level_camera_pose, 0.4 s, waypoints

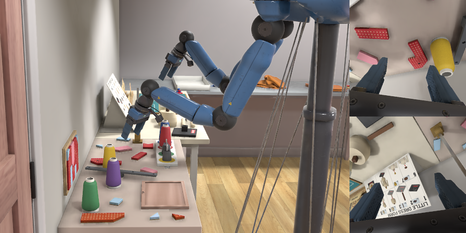R -37 322 2248, -44 88 19, -39 0 -92, 94. L -171 503 1789, -36 90 24, -55 0 -84, 72. Base. Camera 646, 1 23 97, 100 -2 0
R491581812456588519461500408094 L457626697464590524445500416072 B500500500

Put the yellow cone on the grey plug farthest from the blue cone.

L444627679461590518458500409072
